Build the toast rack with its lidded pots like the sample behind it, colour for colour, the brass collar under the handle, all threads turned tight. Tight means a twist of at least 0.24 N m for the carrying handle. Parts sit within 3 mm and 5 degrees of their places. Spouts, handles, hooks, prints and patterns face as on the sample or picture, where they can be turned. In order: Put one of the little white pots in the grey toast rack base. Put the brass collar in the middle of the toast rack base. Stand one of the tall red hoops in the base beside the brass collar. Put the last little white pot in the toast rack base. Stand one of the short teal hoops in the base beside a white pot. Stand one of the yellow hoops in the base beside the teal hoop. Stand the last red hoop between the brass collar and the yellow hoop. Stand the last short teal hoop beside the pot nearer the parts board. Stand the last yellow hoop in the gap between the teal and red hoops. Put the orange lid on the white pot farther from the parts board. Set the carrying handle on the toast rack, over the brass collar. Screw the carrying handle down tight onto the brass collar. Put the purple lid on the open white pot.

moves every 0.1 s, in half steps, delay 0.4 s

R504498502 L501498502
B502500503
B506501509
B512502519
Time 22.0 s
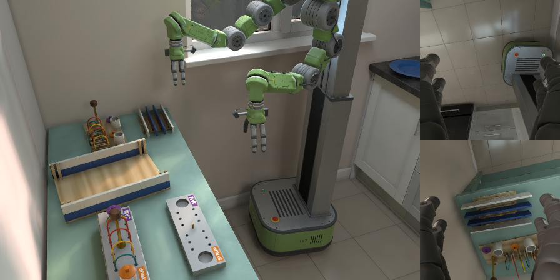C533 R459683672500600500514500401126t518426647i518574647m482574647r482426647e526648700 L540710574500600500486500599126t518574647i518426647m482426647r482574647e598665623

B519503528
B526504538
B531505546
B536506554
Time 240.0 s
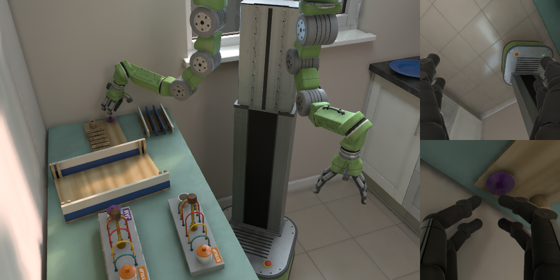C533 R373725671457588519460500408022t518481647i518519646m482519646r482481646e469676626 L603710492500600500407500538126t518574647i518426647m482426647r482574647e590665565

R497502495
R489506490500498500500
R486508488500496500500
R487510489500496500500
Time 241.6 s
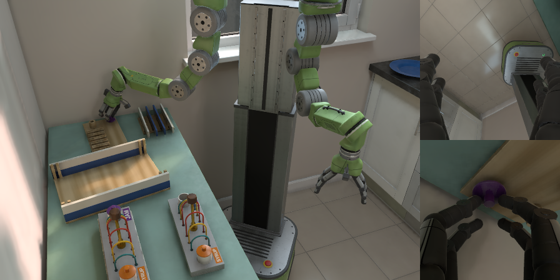C533 R370731668457588518463500407018t518484647i518518646m482517646r482483647e467676626 L603710492500600500407500538126t518574647i518426647m482426647r482574647e590665565

Rt500505498i500497499m500498499r500503499
Rt500510497i500494497m500494497r500506497
R503500501t500511496i500492496m500492496r500508496
R503488501t500509497m500494497r500506497
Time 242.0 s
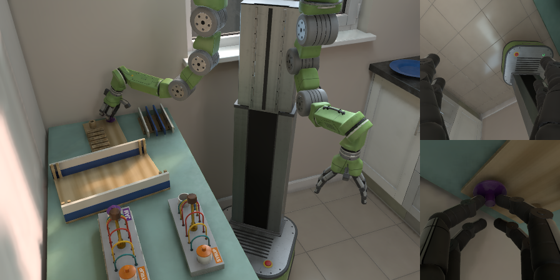C533 R370731668457588517463500407012t518485647i518514647m482511647r482489647e467676626 L603710492500600500407500538126t518574647i518426647m482426647r482574647e590665565

R501474502
R498464501t500505498i500493498m500500501r500501500
R502464499t500503499i500495499m500502501r500498501
R502476499
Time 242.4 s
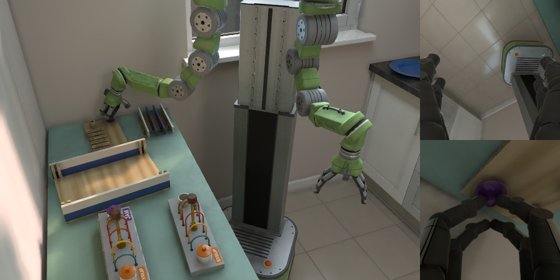C533 R370731668457589517463500407010t518488646i518515646m482507644r482493644e468676626 L603710492500600500407500538126t518574647i518426647m482426647r482574647e590665565

Ri500494498
hold
hold
hold
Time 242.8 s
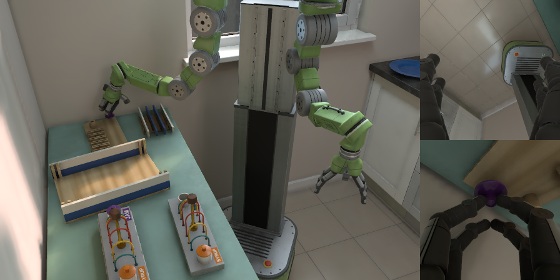C533 R370724668457588518463500407011t518488647i518515647m482508645r482492645e467675626 L603710492500600500407500538126t518574647i518426647m482426647r482574647e590665565

R503480493
R506462480498496501500
R510456452498490501500
R514458426500486500500
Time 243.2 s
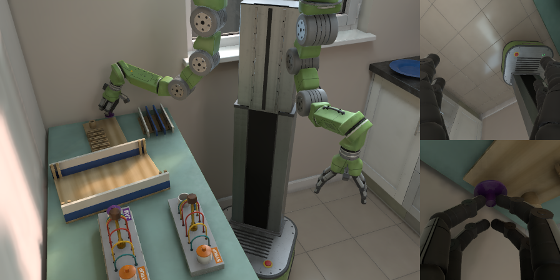C533 R370724667457588518463500407011t518488647i518515647m482508645r482492645e467675626 L603710492500600500407500538126t518574647i518426647m482426647r482574647e590665565

R517466405500484500500
R518474395500482500500
R518482391500480500500t500505498i500492497m500498499r500502499
R518484391498480501500t500506498i500491497m500497499r500503499
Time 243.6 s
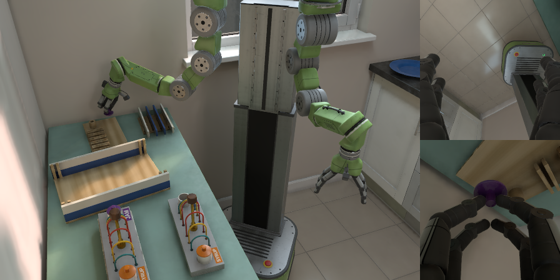C533 R371716658455588514469500405011t518488647i518515647m482508645r482492645e470675623 L603710492500600500407500538126t518574647i518426647m482426647r482574647e590665565

R519486393497482499500t500507497i500490496m500496498r500504498
R520486394497482499500i500489496m500496498
R521488391497482499500
R522488393498482501500t500507497r500503499
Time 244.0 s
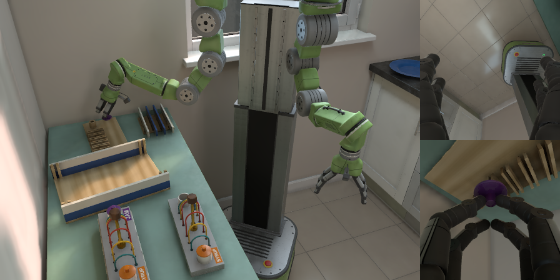C533 R374712634454588509482500402011t518488647i518515646m482507644r482493644e477677616 L603710491500600500407500538126t518574647i518426647m482426647r482574647e590665565

R524488394498482501500i500490496
R527490395499482498500
R529492393499482498500
R530492395497482499500
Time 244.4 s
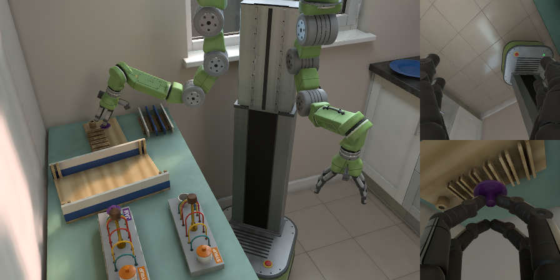C533 R378709611453588502495499400010t518488647i518514646m482507644r482493644e481677612 L603710491500600500407500538126t518574647i518426647m482426647r482574647e590665565

R534492398497482499500
R538494397497480499500
R544494399497482499500
R547496401498482501500
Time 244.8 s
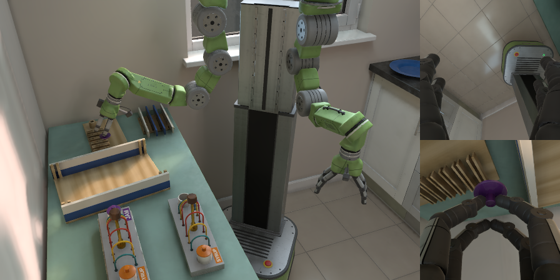C533 R384708587454589496507499400010t518488647i518514646m482507644r482493644e483677609 L603710491500600500407500538126t518574647i518426647m482426647r482574647e590665565

R552496405498482501500
R556498407497482499500i500491496m500498499r500502499
R561498409497480499500t500506498i500492497m500499500r500501500
R565498414499480498500i500491496m500498499r500502499
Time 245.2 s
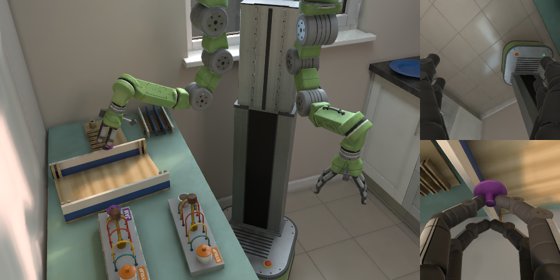C533 R392707564455588489521499402010t518488647i518514646m482507644r482493644e484677606 L603710491500600500407500538126t518574647i518426647m482426647r482574647e590665565

R569498418499482498500t500507497i500489496m500497499r500503499
R575500419497482499500
R581502425497482499500
R584502430499480498500i500490496
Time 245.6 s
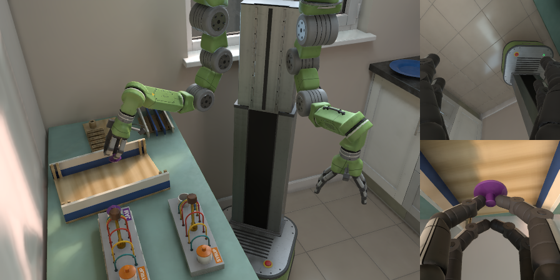C533 R405707544457589483534499406010t518488647i518514646m482507644r482493644e486677603 L603710491500600500407500538126t518574647i518426647m482426647r482574647e590665565

R588502437499480498500
R592502444499480498500
R596504451499480498500
R600504456497480499500
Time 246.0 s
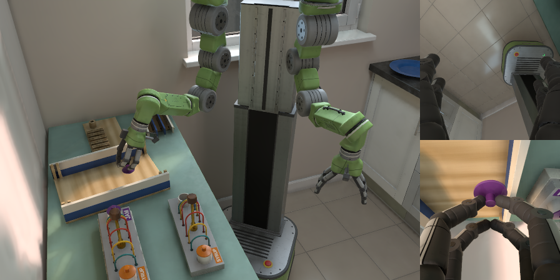C533 R422707527459588477546498411010t518488647i518514646m482507644r482493644e489677601 L603710491500600500407500538126t518574647i518426647m482426647r482574647e590665565

R602506464497480499500
R605510469499478498500
R601520474501480497500
R591528480499482498500
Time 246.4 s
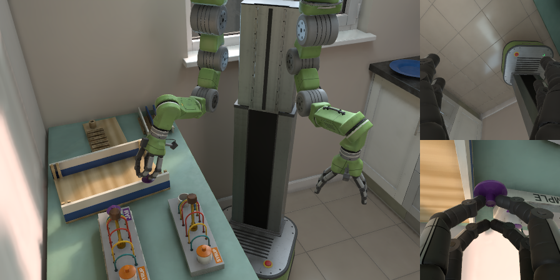C533 R442708515463588471558498419010t518488647i518514646m482507644r482493644e492678601 L603710491500600500407500538126t518574647i518426647m482426647r482574647e590665565

R565536488499486498500
R539538495499492498500
R516526500t500506498i500491497m500498499r500502499
R503508501499498498500t500505498i500492498m500499500r500501500
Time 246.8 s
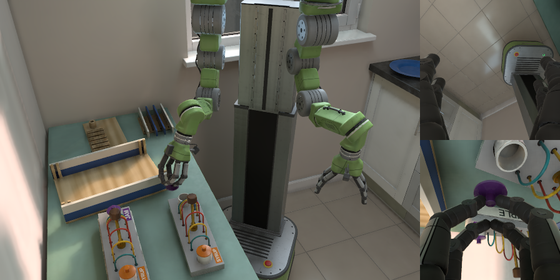C533 R464712508468588466569498428010t518488647i518514646m482507644r482493644e495679602 L603710491500600500407500538126t518574647i518426647m482426647r482574647e590665565

Rt500503499i500495499m500502501r500498501
R499498503
Ri500494498
hold
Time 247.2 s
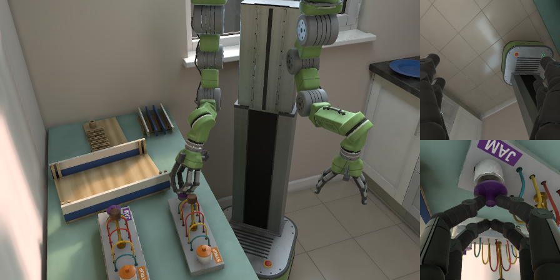C533 R469717507470589465572497431010t518488647i518514646m482507644r482493644e496680603 L603710491500600500407500538126t518574647i518426647m482426647r482574647e590665565

hold
R497498502
hold
hold
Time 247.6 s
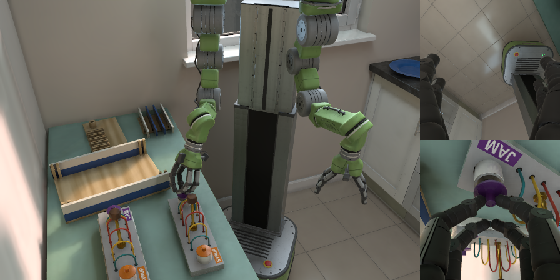C533 R469717507470589465572497431011t518488647i518515647m482508645r482492645e496680604 L603710491500600500407500538126t518574647i518426647m482426647r482574647e590665565

hold
R499506503
R498512504501500497500
R498516504
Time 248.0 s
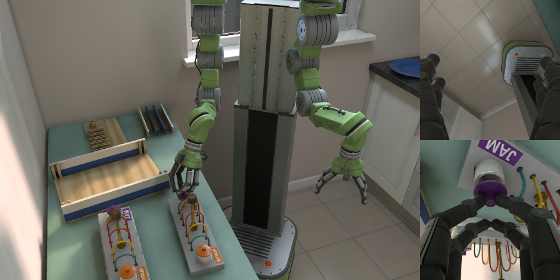C533 R469717507470589465572497431011t518488647i518515647m482508645r482492645e496680604 L603710491500600500407500538126t518574647i518426647m482426647r482574647e590665565

R499516503t500503499i500496498
R499512503t500501500i500499500
Rt500499500i500501500
Rt500498500i500501500m500502500r500498500
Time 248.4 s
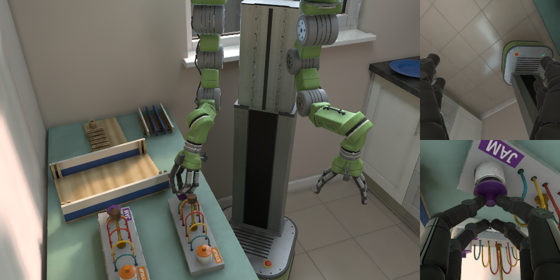C533 R468720507471589465572496431011t518488647i518515647m482508645r482492645e496680604 L603710491500600500407500538126t518574647i518426647m482426647r482574647e590665565

Rt500497500i500501500m500503500r500497500
Rt500497500i500502500m500503500r500497500
Rt500495500i500504500m500504500r500496500
Rt500495500i500502499
